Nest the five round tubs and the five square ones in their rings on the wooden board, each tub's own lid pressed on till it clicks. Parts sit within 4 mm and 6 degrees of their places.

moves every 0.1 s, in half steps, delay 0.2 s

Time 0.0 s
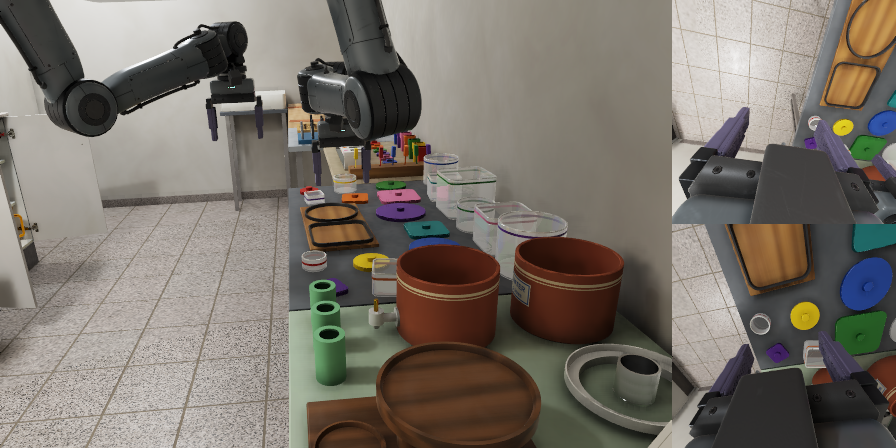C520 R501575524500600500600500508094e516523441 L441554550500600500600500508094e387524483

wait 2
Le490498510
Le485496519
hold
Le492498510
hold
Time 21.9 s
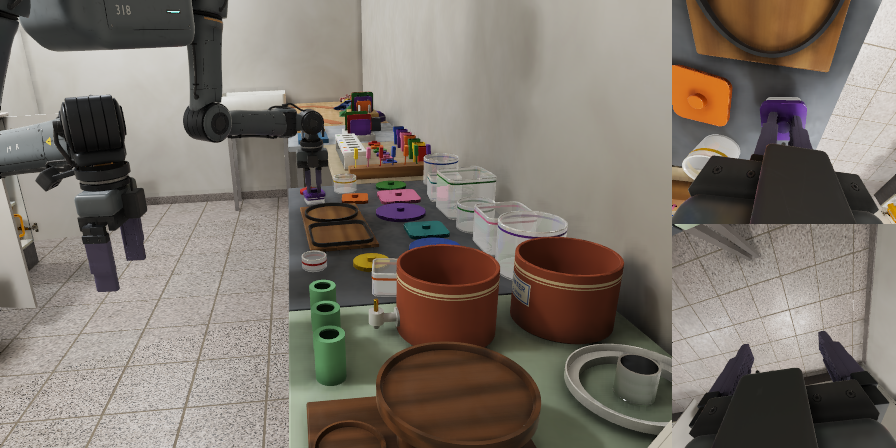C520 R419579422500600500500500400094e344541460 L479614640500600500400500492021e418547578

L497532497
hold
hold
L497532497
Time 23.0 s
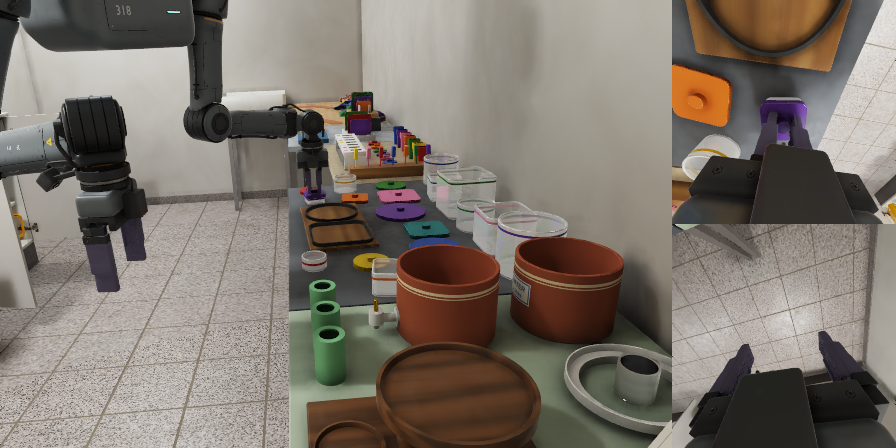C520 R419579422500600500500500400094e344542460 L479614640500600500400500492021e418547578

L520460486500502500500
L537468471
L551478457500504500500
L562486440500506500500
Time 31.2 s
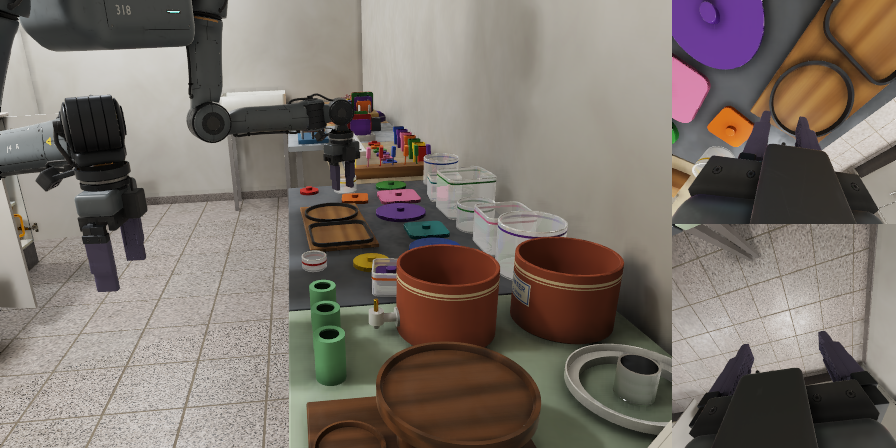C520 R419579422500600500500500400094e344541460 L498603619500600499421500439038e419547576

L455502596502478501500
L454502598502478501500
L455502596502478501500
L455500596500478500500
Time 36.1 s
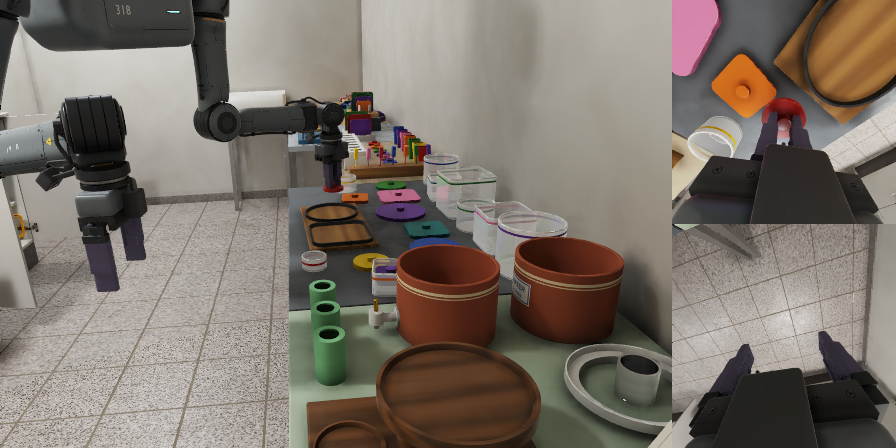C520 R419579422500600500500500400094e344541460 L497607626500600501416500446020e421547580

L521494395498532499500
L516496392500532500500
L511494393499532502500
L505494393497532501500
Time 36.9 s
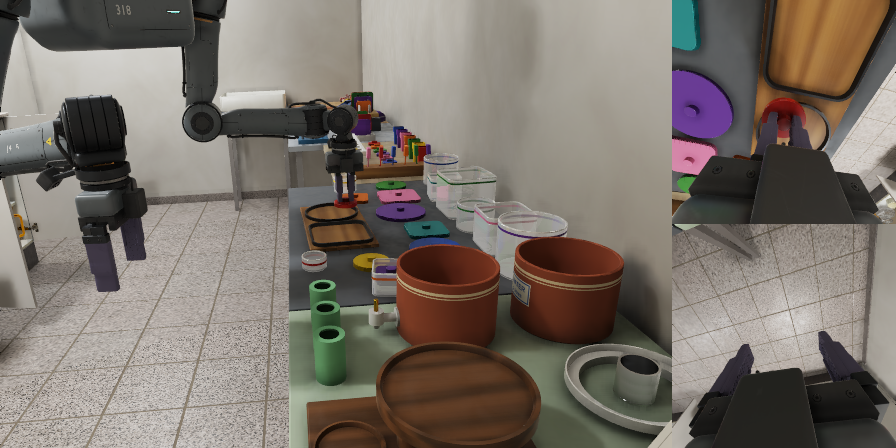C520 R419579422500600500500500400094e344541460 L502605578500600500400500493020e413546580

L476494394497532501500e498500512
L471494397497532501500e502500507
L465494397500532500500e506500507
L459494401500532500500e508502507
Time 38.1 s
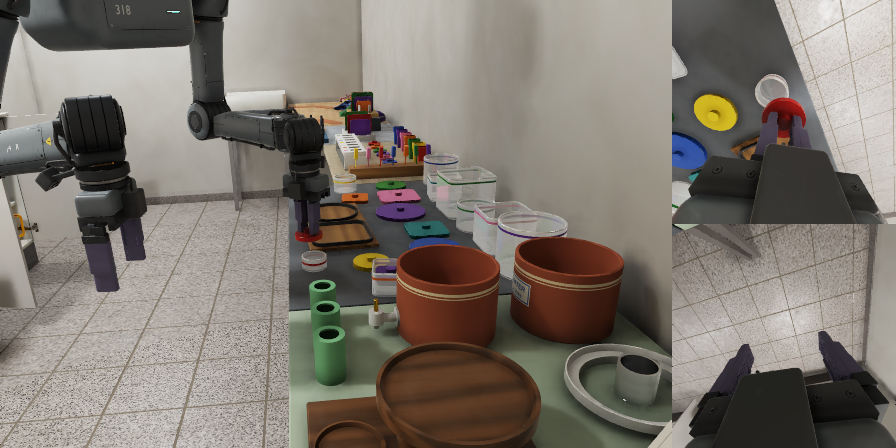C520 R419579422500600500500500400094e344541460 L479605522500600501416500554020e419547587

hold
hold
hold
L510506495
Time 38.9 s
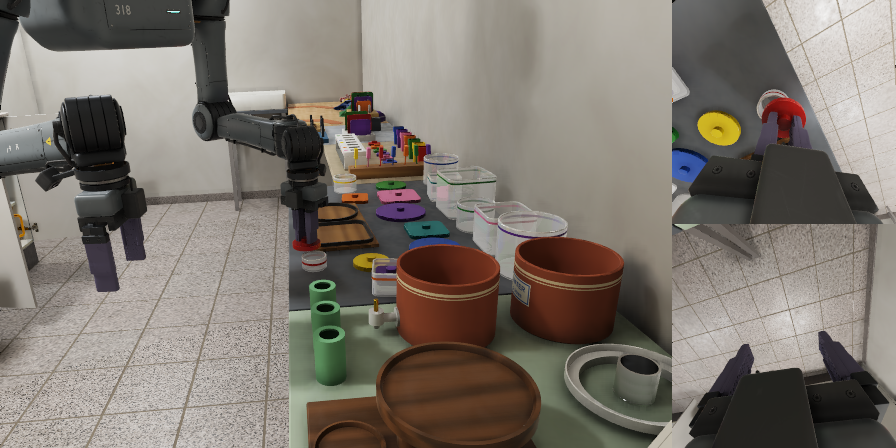C520 R419579422500600500500500400094e344541460 L482608518499600500417499556020e422547584

L507524498
L502524501
L497526501
L497526501
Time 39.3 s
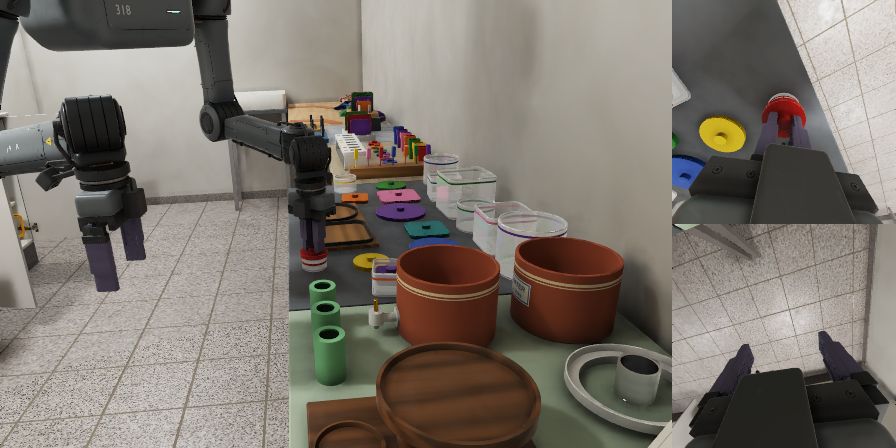C520 R419579422500600500500500400094e344541460 L484613517500600500417499556020e426547584

L497530503
L494532504
L494534504
L494534504500500500500
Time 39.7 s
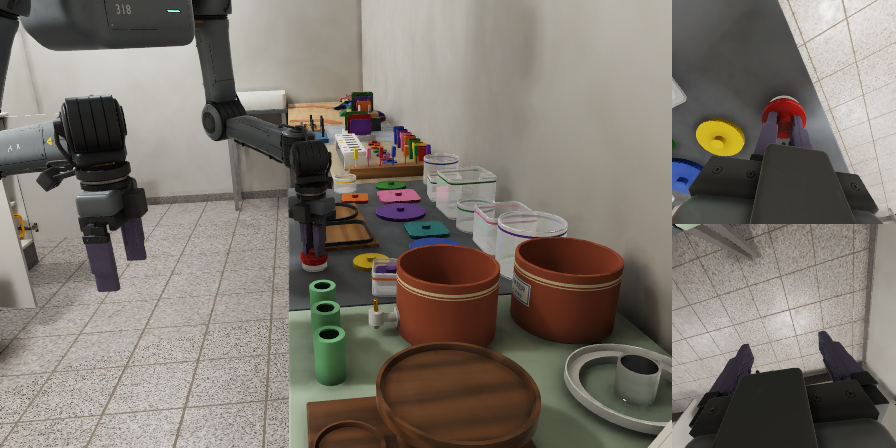C520 R419579422500600500500500400094e344541461 L484614517500600500417500556021e427547584

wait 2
L497522503
L497510503
L499494502
L501478503
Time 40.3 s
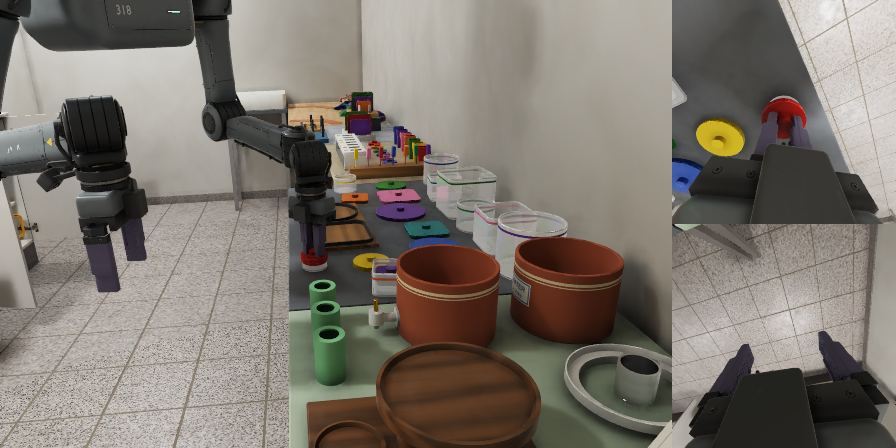C520 R419579422500600500500500400094e344542460 L484614517500600500417500556021e427547585

L505464508500498500500
L508462518500494500500
L518468537500488500500
L529476558500482500500
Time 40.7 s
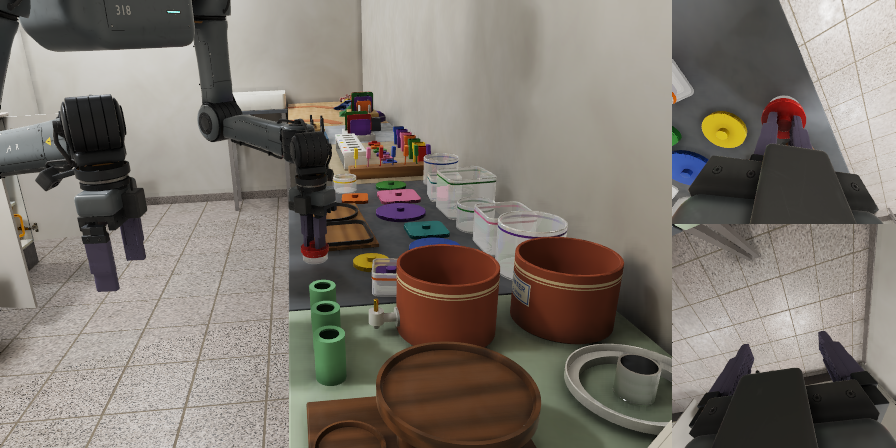C520 R419579422500600500500500400094e344541460 L485608519500600500416500554021e423547583

L537484576500476500500
L544490587501474498500
L545492594503472499500
L546492597502470501500
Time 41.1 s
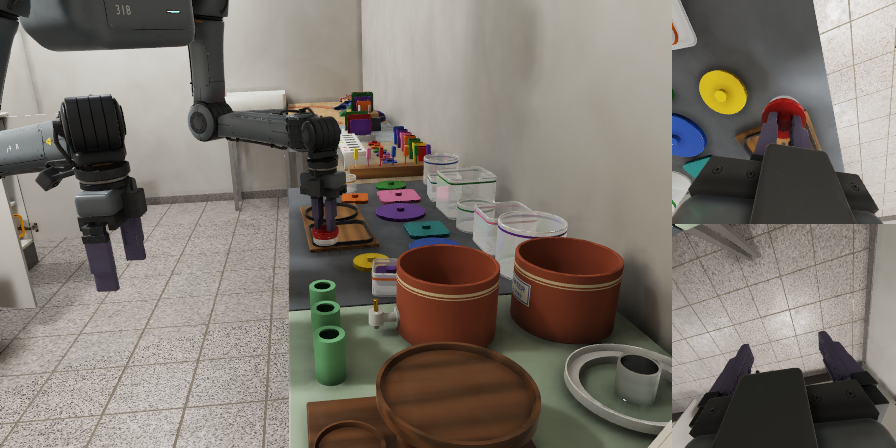C520 R419579422500600500500500400094e344541460 L494603538500600500407500537021e418547584

L544492598500470500500
L542492597501472498500
L534492601503472499500
L526490604502470501500
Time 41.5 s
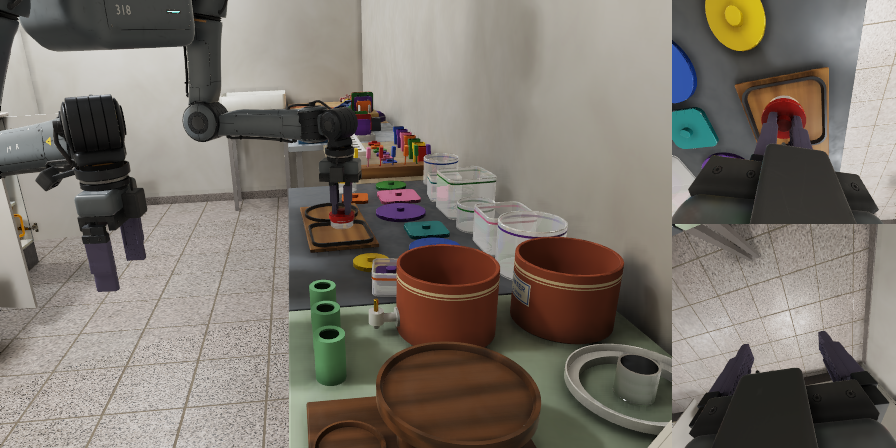C520 R419579422500600500500500400094e344541460 L502602557500600500402500518021e416547581

L520490604500470500500
L513492606500472500500
L506492607503472499500
L502490608503470499500
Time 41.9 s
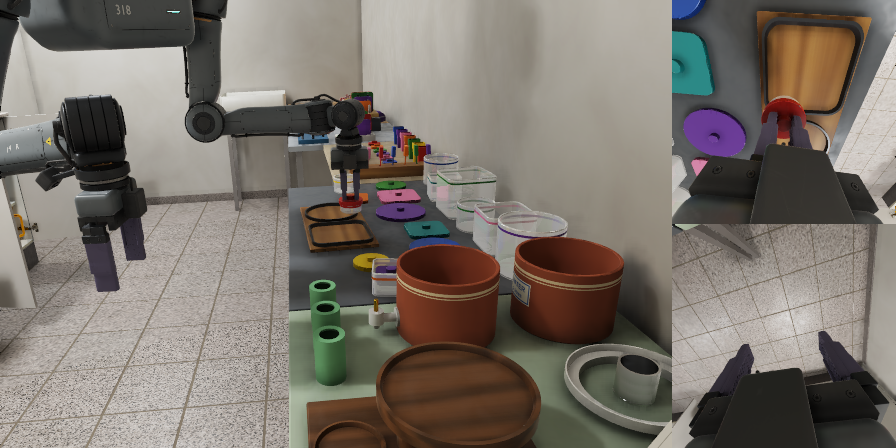C520 R419579422500600500500500400094e344541460 L507600581500600499400500495021e418547577

L498490606500470500500
L498492606500472500500
L498492606502472501500
L497490608502472501500
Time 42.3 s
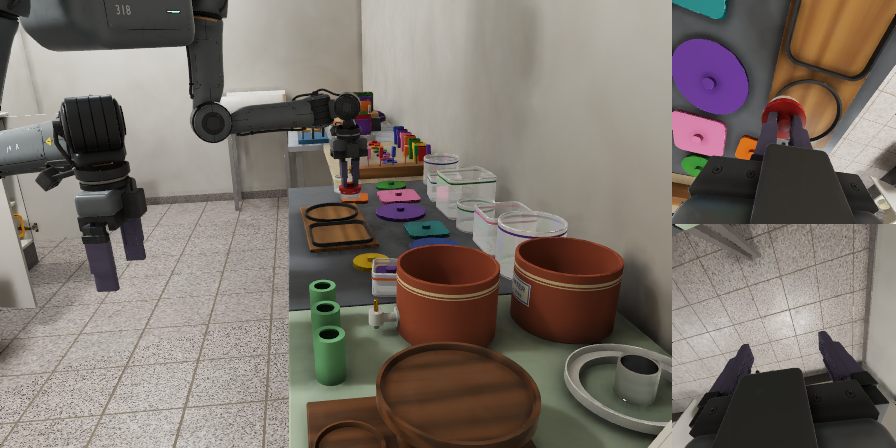C520 R419579422500600500500500400094e344541460 L506598605500600499404500472021e422547576

L497490608500470500500
L498492606500470500500
L498492606502472501500
L498490606502472501500
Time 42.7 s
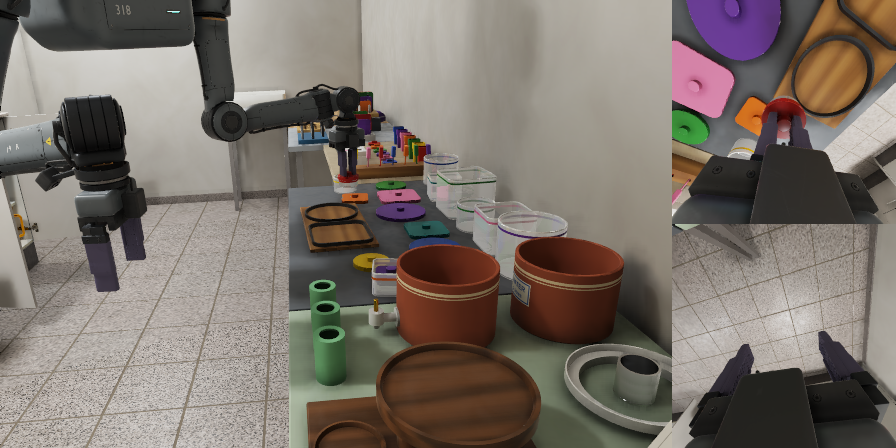C520 R419579422500600500500500400094e344541460 L506596629500600499413500451021e430547580

L498492600502474501500
L497496591503476499500
L497506580501478498500
L498514568500480500500
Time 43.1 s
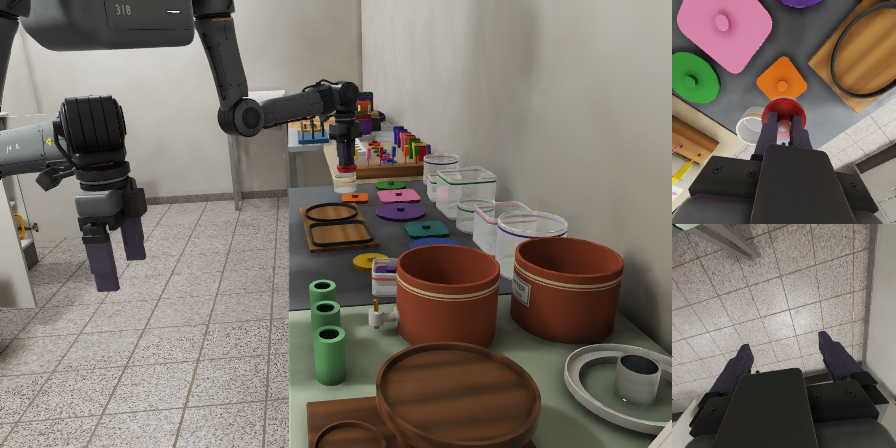C520 R419579422500600500500500400094e344541460 L505594651500600500424500435021e438546591

L500514549502486501500
L499512532502492501500
L499508515500496500500
hold
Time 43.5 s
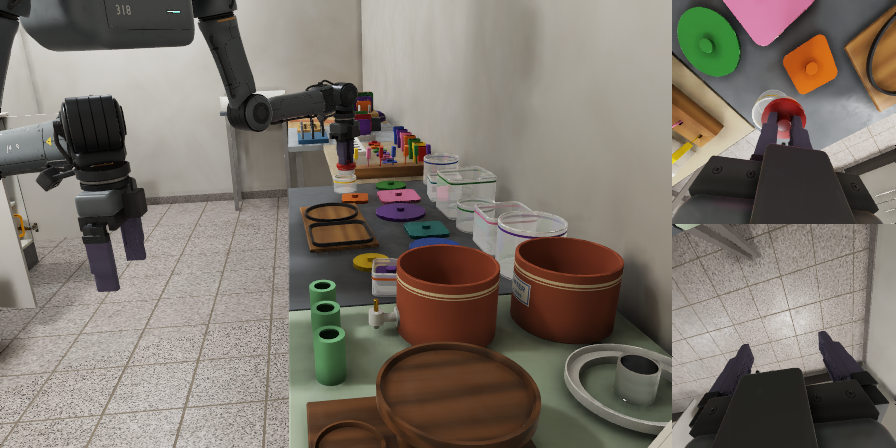C520 R419579422500600500500500400094e344541460 L505597662500600500432500427021e442545598

hold
hold
hold
L498502512
L496506522
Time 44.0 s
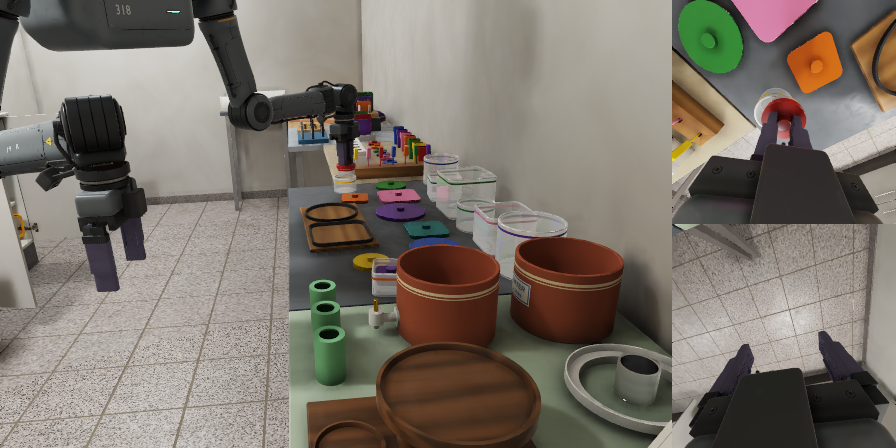C520 R419579422500600500500500400094e344541460 L505598663500600500432500426021e442544598

L496512528
L496520526
L496534516
L498546506
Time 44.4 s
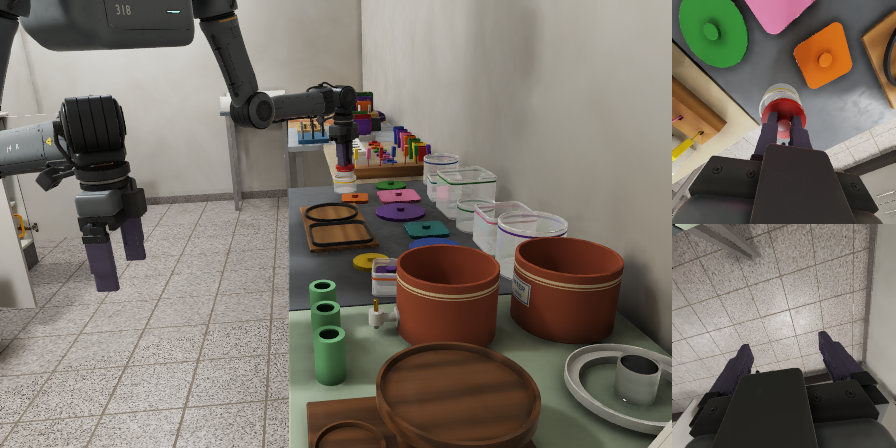C520 R419579422500600500500500400094e344541460 L504601669500600500432500426021e443543602

L500546500
L500538500
L500528500
L500520500
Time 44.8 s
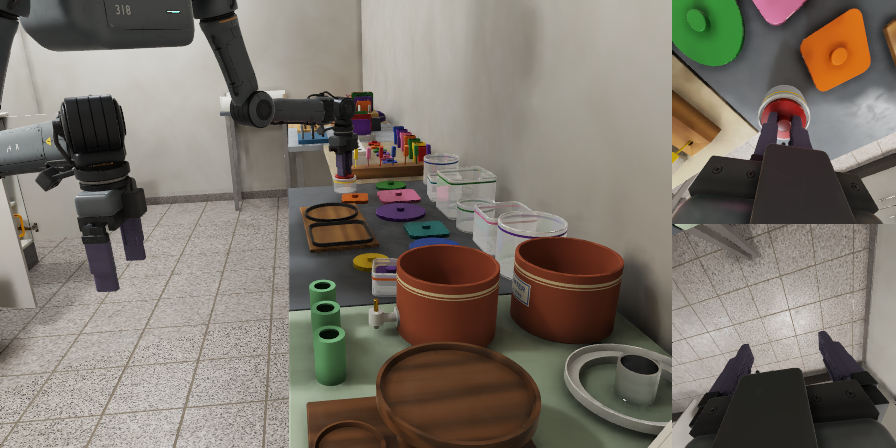C520 R419579422500600500500500400094e344541460 L504610669500600500432500426021e442543604

L501510498
L501502498500500500510
L500500500500500500506
hold
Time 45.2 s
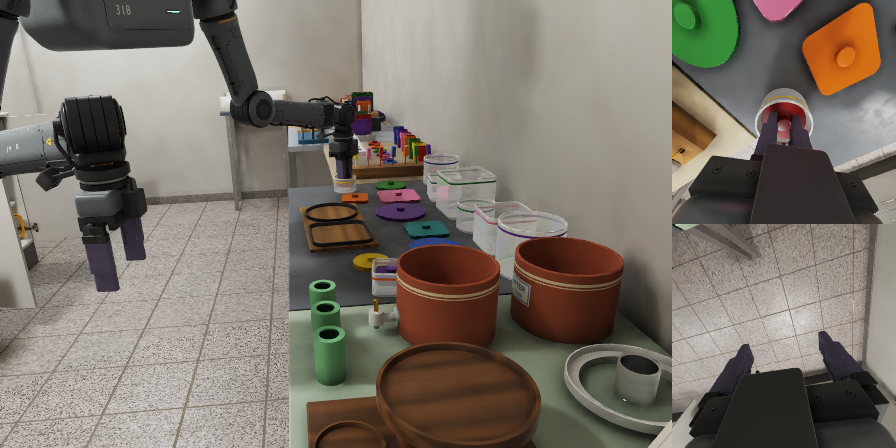C520 R419579422500600500500500400094e344541460 L504613669500600500432500426021e442543605

hold
hold
hold
hold
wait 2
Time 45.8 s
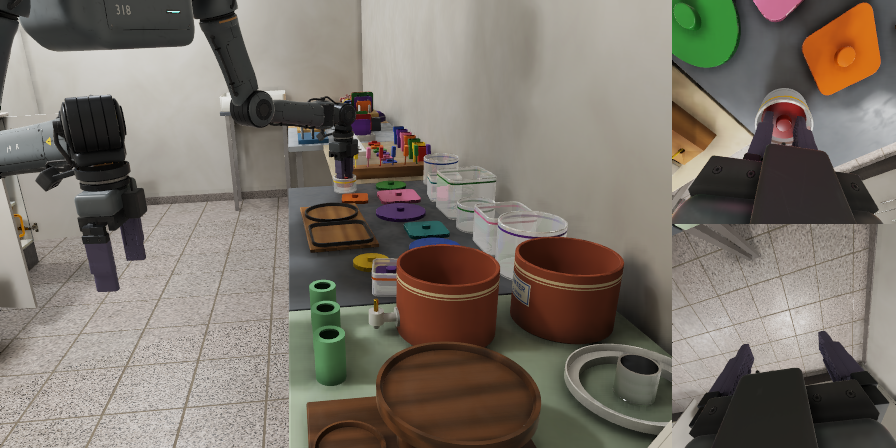C520 R419579422500600500500500400094e344541460 L504613669500600500432500426026e442543605

hold
L500488500
L500474500
L501460496
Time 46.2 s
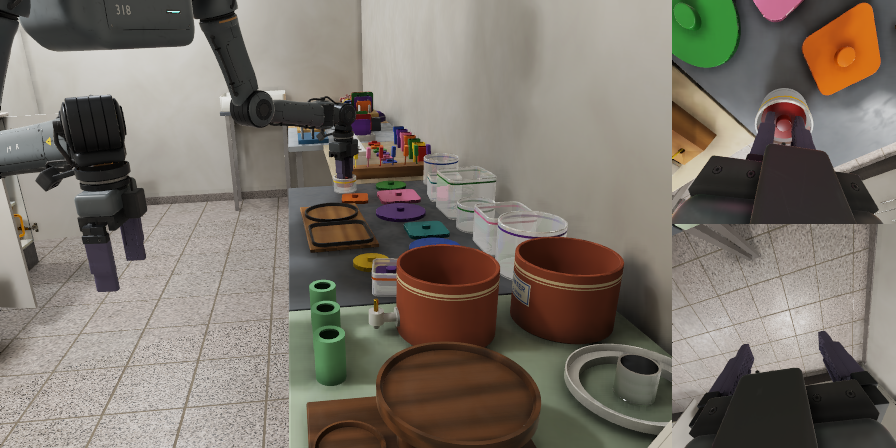C520 R419579422500600500500500400094e344541460 L504611669500600500432500426027e442543605

L504452491500504500511
L505458481500514500500
L509472471500526500500
L509492465500532500500
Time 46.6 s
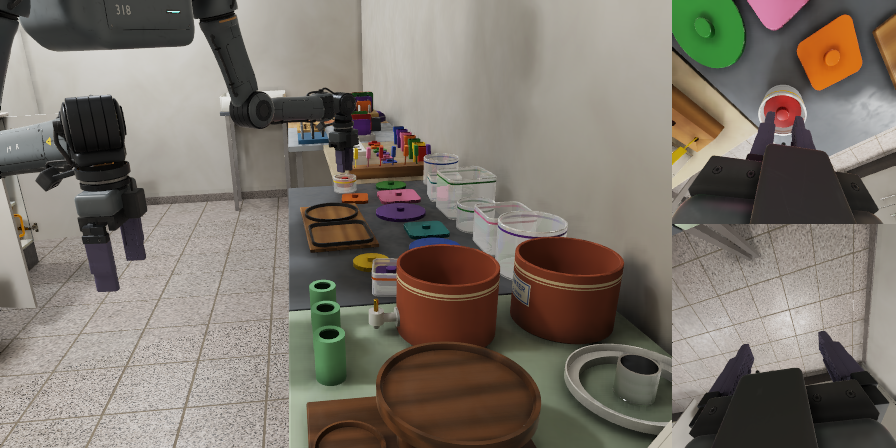C520 R419579422500600500500500400094e344541460 L505602666500600500427500432027e442544601

L511504461500532500500
L512510457500534500500
L513512456500536500500
L512512457500536500500
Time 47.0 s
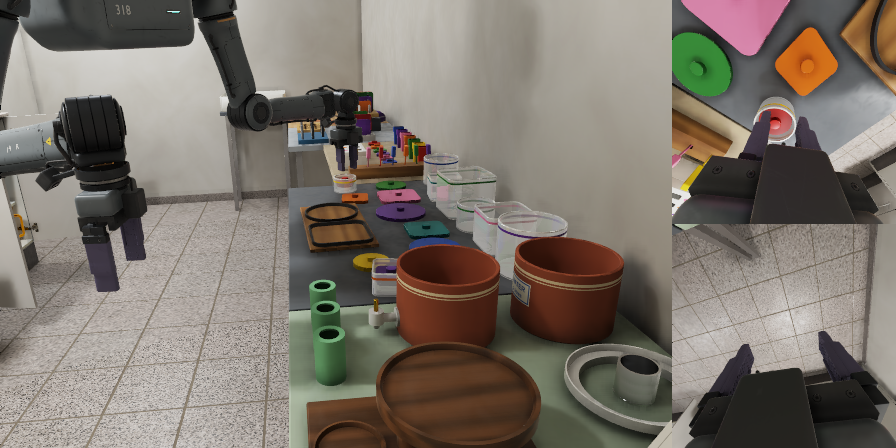C520 R419579422500600500500500400094e344541460 L507602658500600500413500450038e441545597

L512514457500534500500
L513516456500534500500
L513516456498534499500
L510516463498530499500
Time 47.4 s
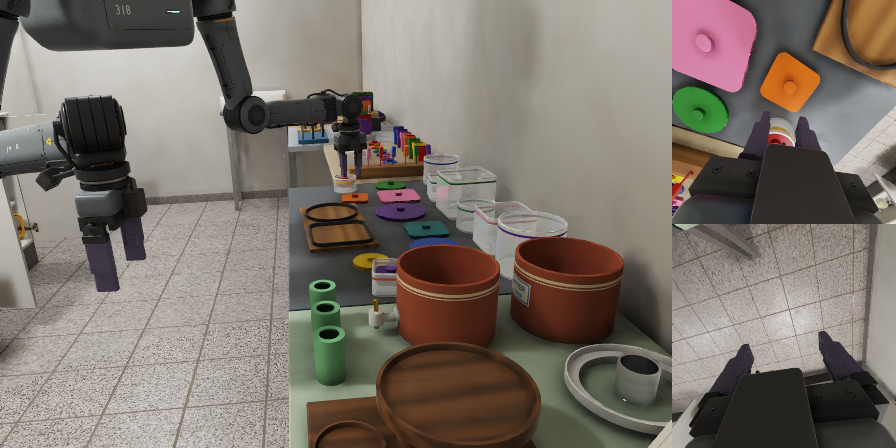C520 R419579422500600500500500400094e344541460 L510606647500600501402500479038e439546594

L507514475500522500500
L503506486500512500500
hold
L500500500
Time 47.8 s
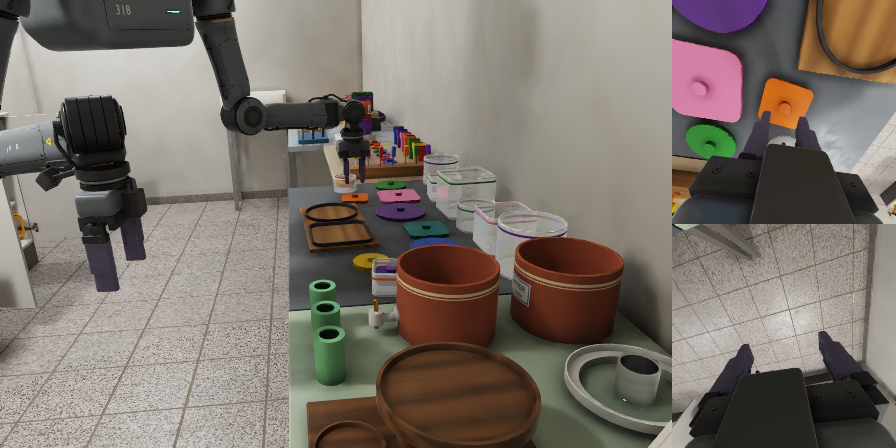C520 R419579422500600500500500400094e344541460 L511608642500600500400500492038e438546593

hold
L499502502
L499510502
L500522500
L500538500
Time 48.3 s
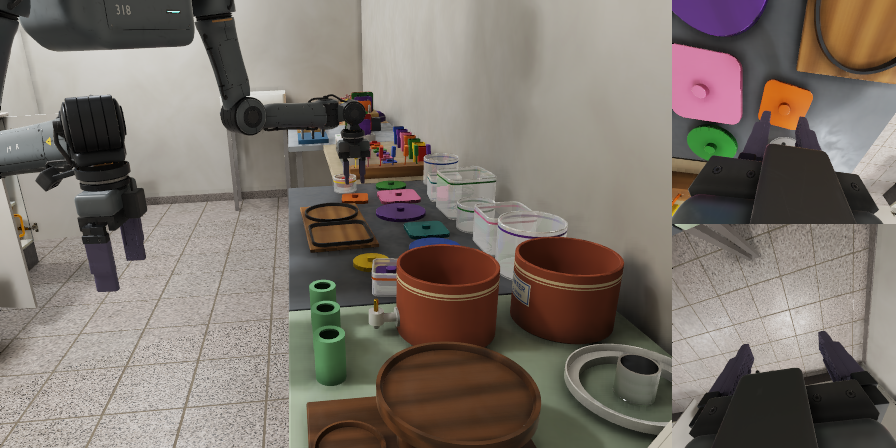C520 R419579422500600500500500400094e344541460 L511609642501600500400501492038e438546594

L500548500
L500540500
L500524500
L500512500
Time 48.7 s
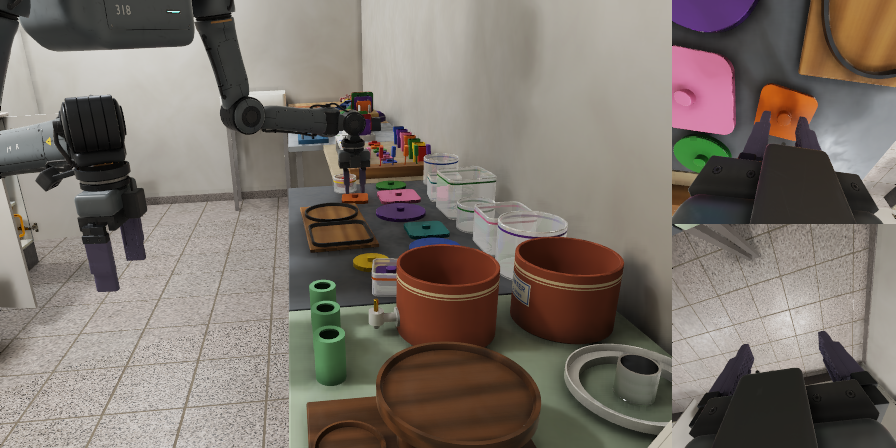C520 R419579422500600500500500400094e344541460 L511618642500600500400500492038e437545598

hold
hold
L500500500500500500478
hold
hold
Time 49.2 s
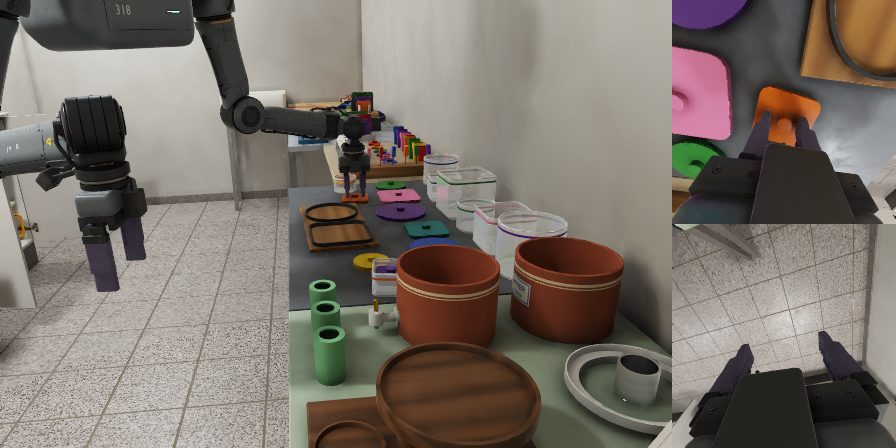C520 R419579422500600500500500400094e344541460 L511619642500600500400500492038e436545598

hold
hold
hold
hold
hold
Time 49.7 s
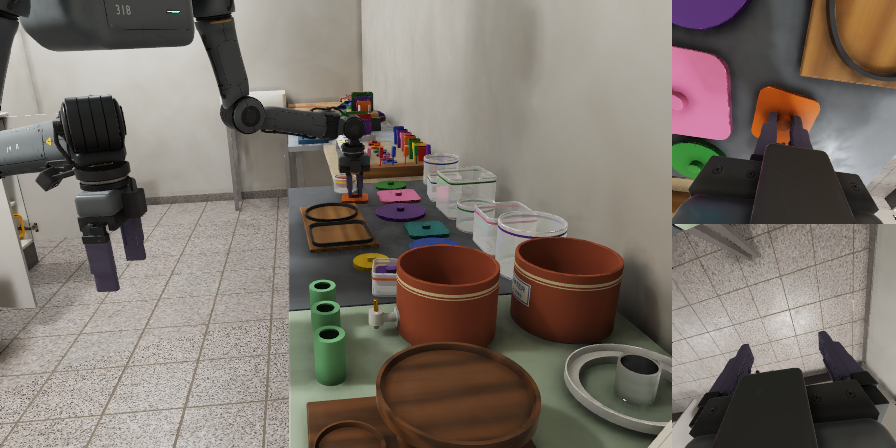C520 R419579422500600500500500400094e344541460 L511619642500600500400500492020e436545598

L500498500500500500494
hold
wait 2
L501488498
L501474498
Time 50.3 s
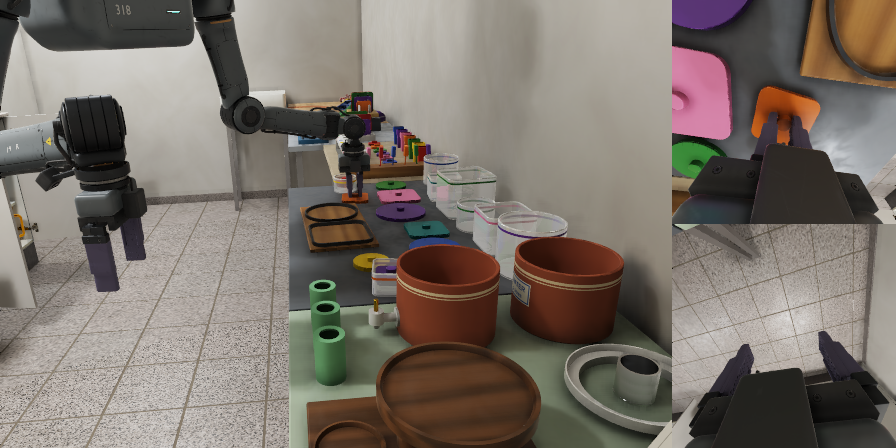C520 R419579422500600500500500400094e344541460 L511619642500600500400500492020e436545598

L501456498
L500444496
L503450482
L504466467
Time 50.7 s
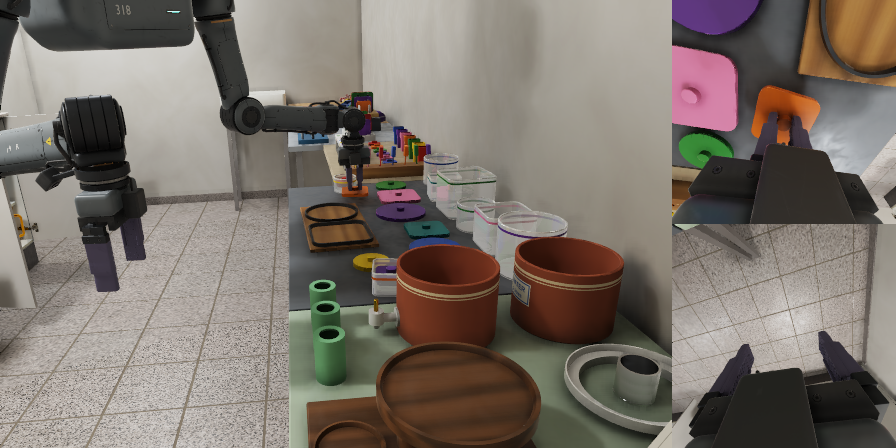C520 R419579422500600500500500400094e344541460 L511608641501600500400501492020e437546594

L507480449
L510490429
L511494410499502502500
L512494397
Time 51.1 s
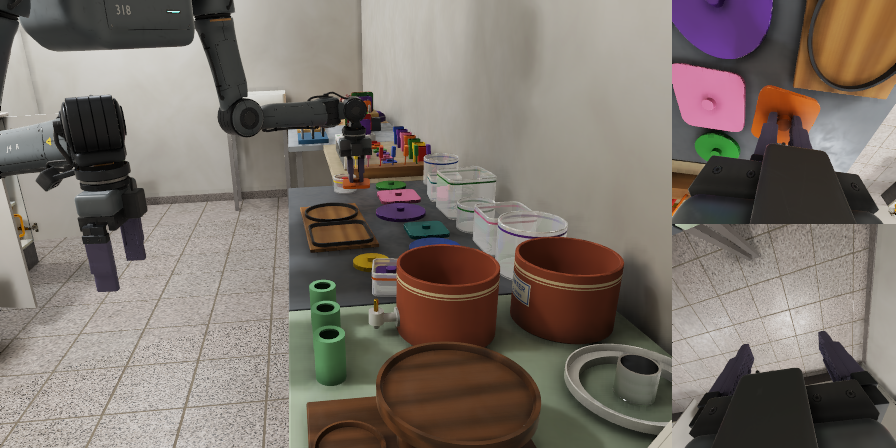C520 R419579422500600500500500400094e344541460 L513604628500600500400500492020e436547587

L513494394
L513494394
L514494392500502500500
L514494392
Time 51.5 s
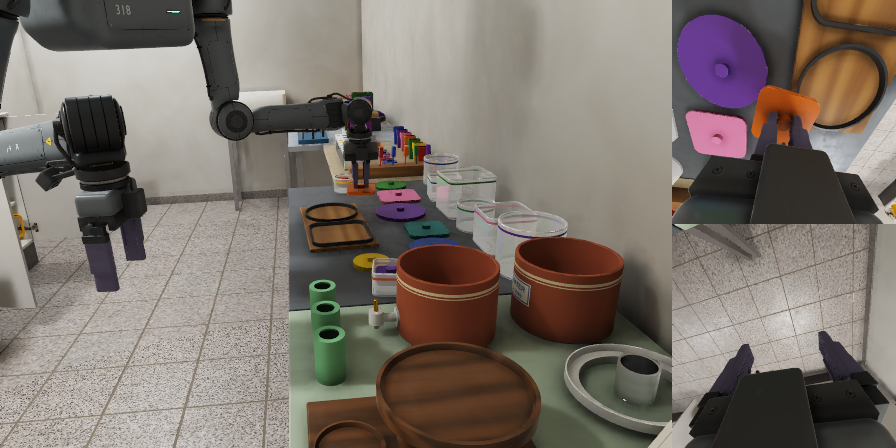C520 R419579422500600500500500400094e344541460 L516603607500600500400500493020e431547582

L514494392
L514494392
L514494392498502499500
L513492394
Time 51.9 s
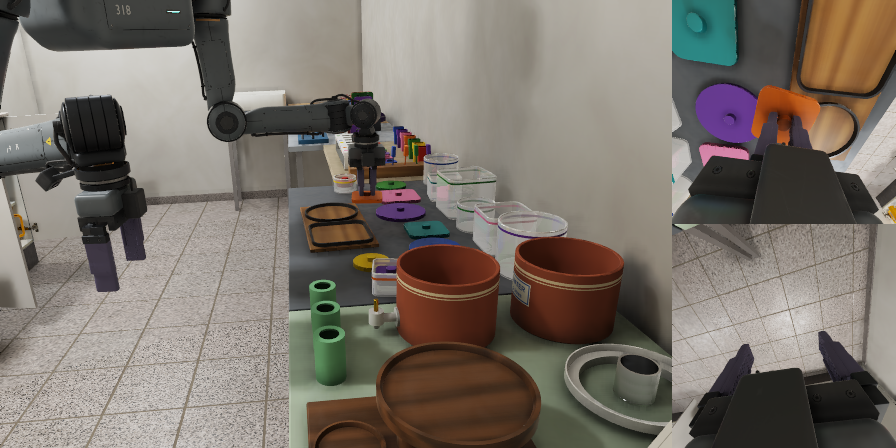C520 R419579422500600500500500400094e344541460 L519602580500600501400500494020e430547581

L515492394
L516494392
L514494392500502500500
L514492392
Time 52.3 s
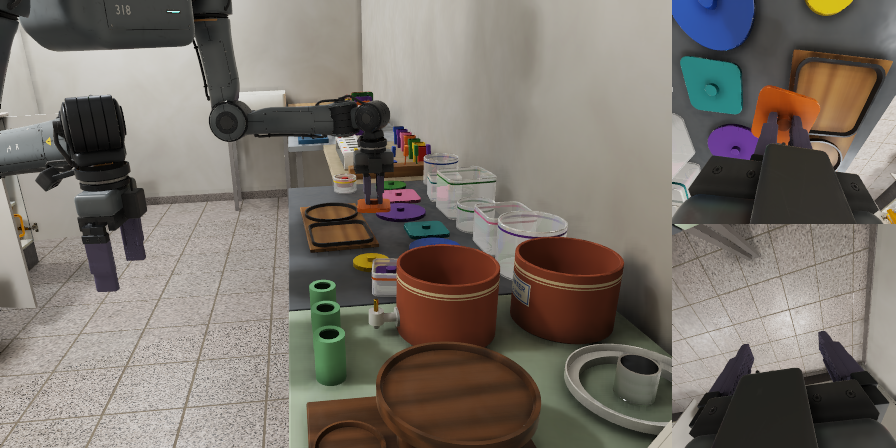C520 R419579422500600500500500400094e344541460 L522600559500600500400500495020e434547579

L513492394
L513494394
L514494392498502499500
L514492392
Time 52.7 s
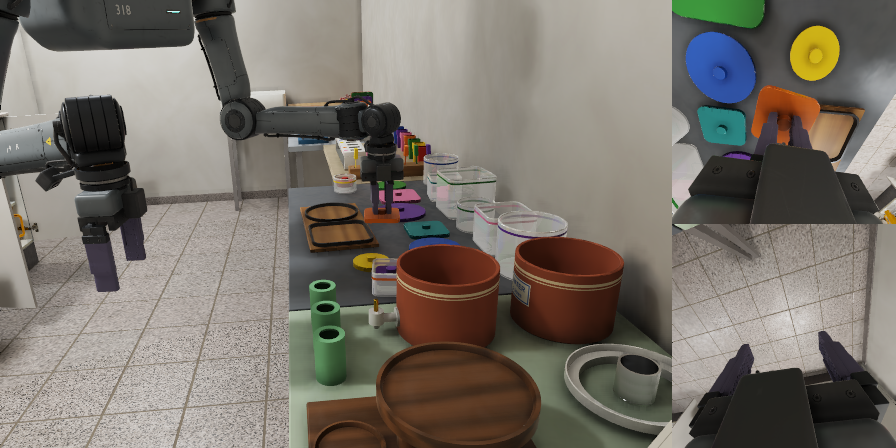C520 R419579422500600500500500400094e344541460 L525599535500600501400500495020e444545574

L514492392
L513494394
L513494398500502500500
L512496406
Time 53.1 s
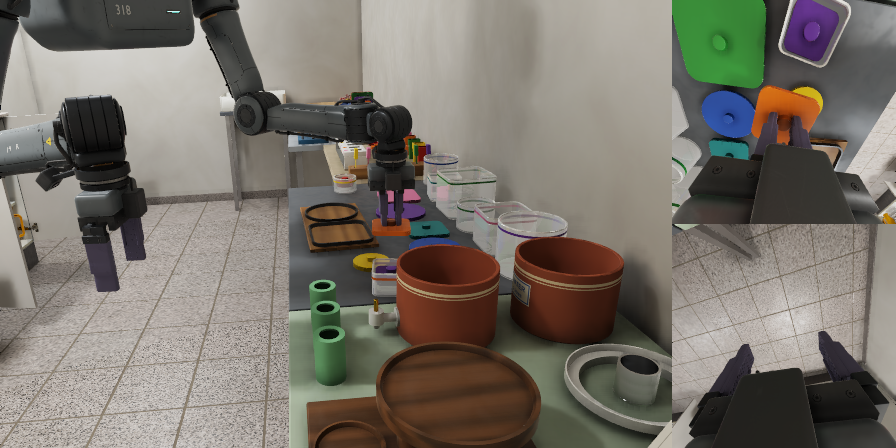C520 R419579422500600500500500400094e344541460 L528597511500600500400500496020e455540564

L510504418
L509514433
L506516451
L503512469
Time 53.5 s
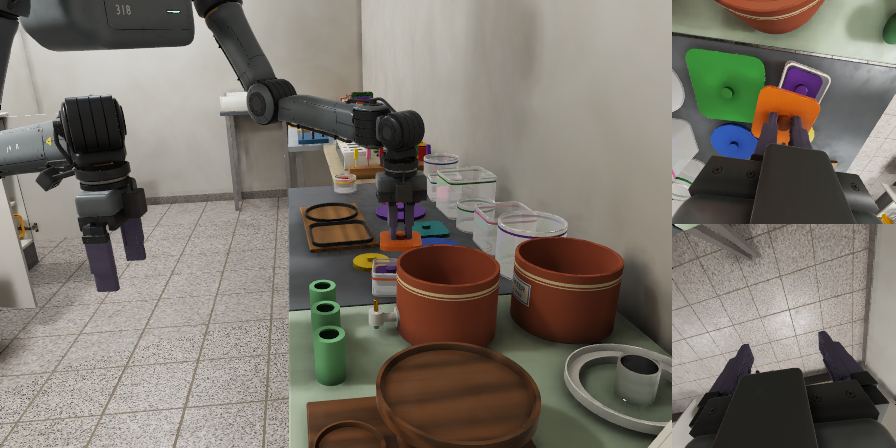C520 R419579422500600500500500400094e344541460 L530599491500600501400500497020e464531552

L501506485
hold
L500500500
hold
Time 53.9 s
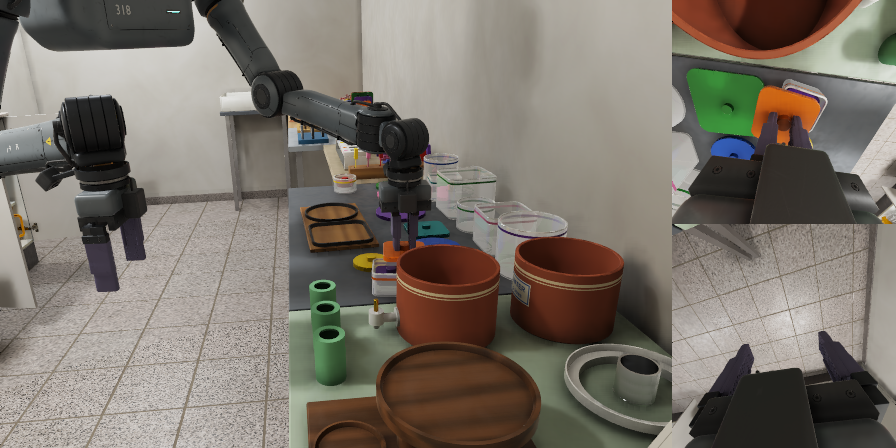C520 R419579422500600500500500400094e344541460 L530600488500600500400500497020e466529549

hold
L491504501
L481508499500502500500
L470514499
L470518499
L481522499
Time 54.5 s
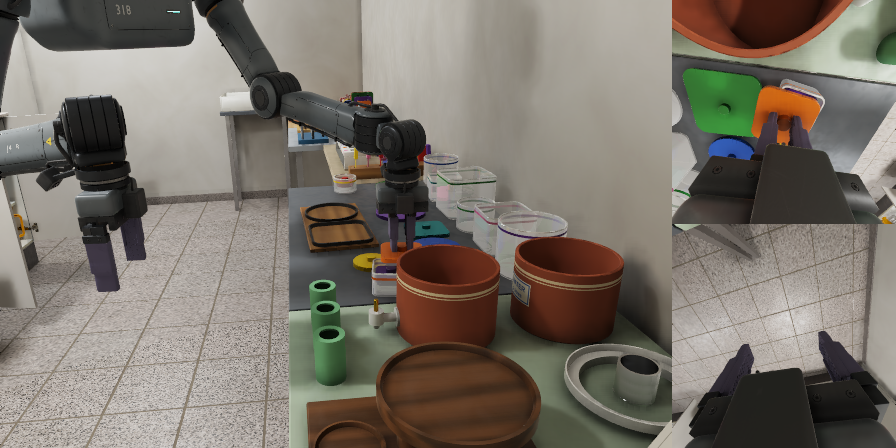C520 R419579422500600500500500400094e344541460 L528601488500600500400500498020e463531550

L494522500
L498522499e496500494
L499522502
L494526504
